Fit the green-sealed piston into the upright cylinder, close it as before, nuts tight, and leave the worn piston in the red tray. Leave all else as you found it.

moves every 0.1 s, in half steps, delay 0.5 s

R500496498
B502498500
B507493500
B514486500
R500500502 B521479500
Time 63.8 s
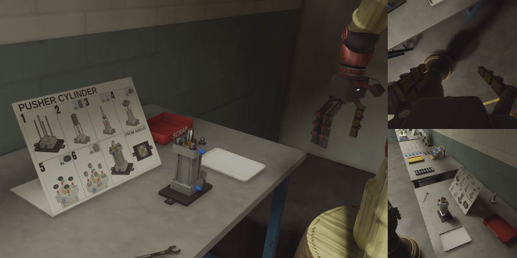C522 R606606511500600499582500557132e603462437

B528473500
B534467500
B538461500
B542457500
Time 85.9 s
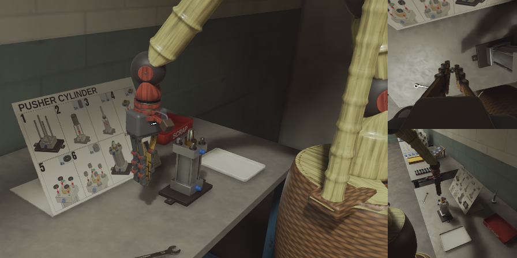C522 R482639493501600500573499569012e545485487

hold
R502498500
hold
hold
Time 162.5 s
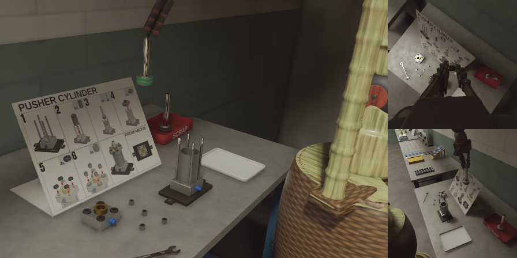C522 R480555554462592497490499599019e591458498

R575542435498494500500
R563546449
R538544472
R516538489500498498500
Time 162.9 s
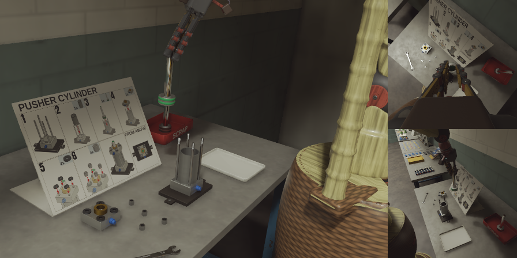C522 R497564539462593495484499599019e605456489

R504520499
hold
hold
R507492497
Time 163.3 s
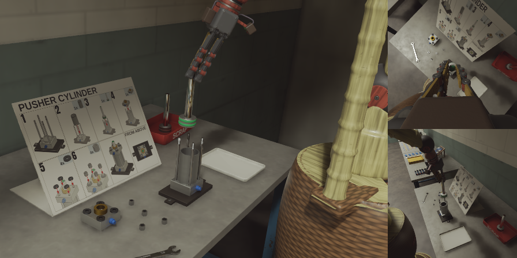C522 R511574526462592493481500598019e613457483

hold
hold
hold
hold
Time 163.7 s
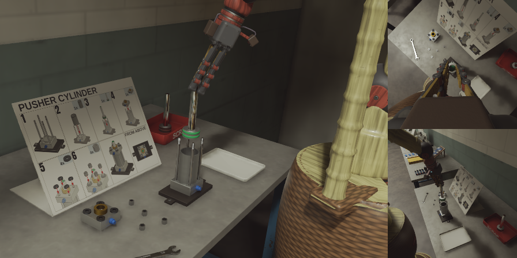C522 R512579526464593493480500598019e612457484

R506496499
R508500500
R506514501
R504530501
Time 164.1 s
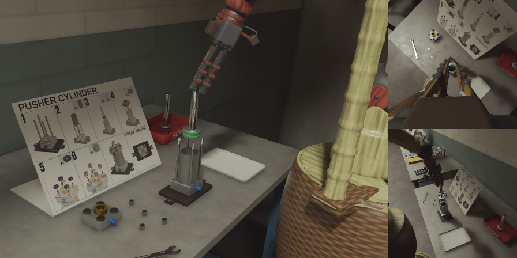C522 R512579526463593493480500598019e612457484

R502542500
R504542501
R504528501
R506516499
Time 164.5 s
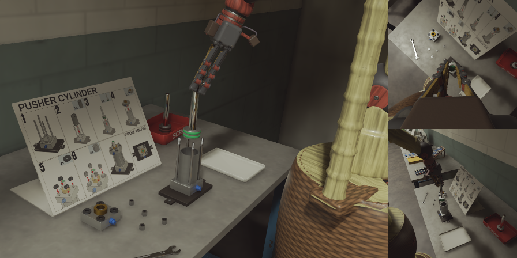C522 R513579526463593493480500598019e611457484

R504506499
R504506499
R502508500
R502510500
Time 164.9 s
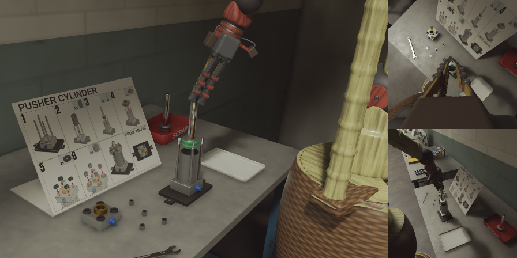C522 R512588526463593493480500598019e607459487

R504514499
R504520499
R504532499
R504544499
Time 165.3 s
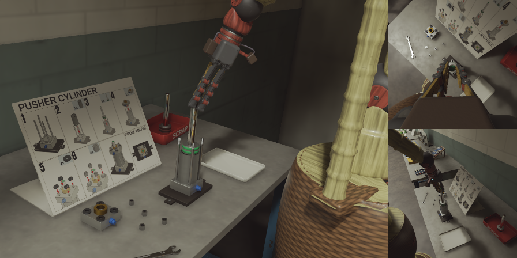C522 R513591526463593493480500598019e605459488

R502550498
R502550498
R502542498
R504532499
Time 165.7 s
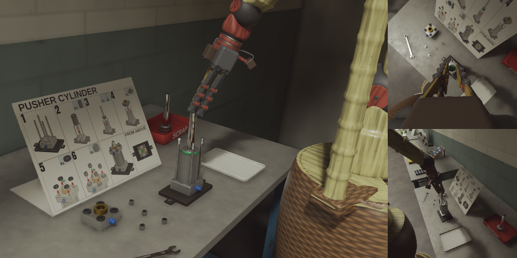C522 R512596526463593493480500598019e602461490

R504520499
R504508501
R504500501
hold
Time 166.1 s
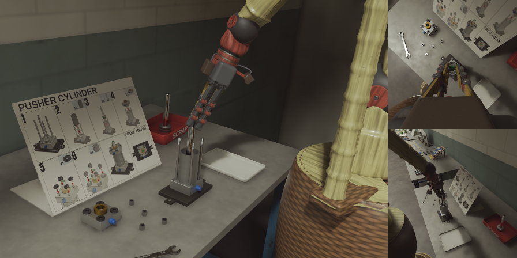C522 R512607526463593493480500598019e596465494

hold
R502500498500500500513
hold
hold
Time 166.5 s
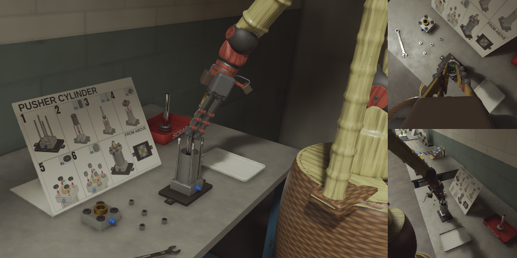C522 R512611526463593493480500598019e595467495

hold
hold
hold
R504484499
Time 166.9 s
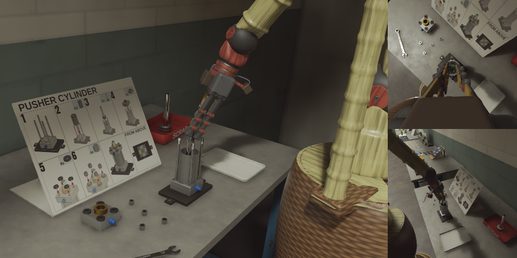C522 R512611526463593493480500598019e594467495

R504462499
R497446495500502500540
R486444487500506498540
R467458471501512494540
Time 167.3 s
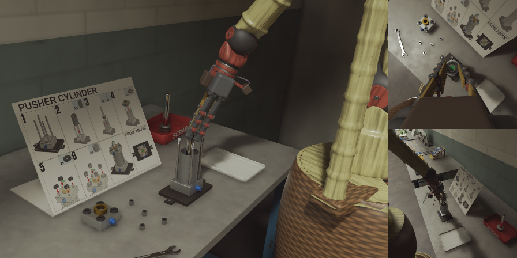C522 R512612526463593493480500598032e594467495

R445478455500522488540
R431496444501528486540
R426502439499532484540
R426500437499534486540
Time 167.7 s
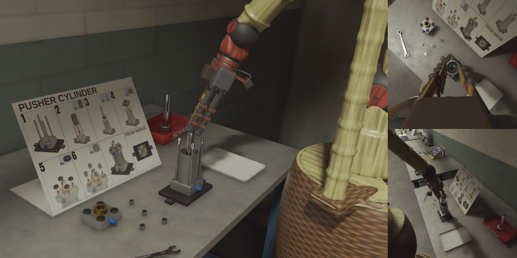C522 R512605525463593493481500598032e598463492

R421498432497538485539
R412500425495542483500
R405500419493544480500
R401502418492544480500
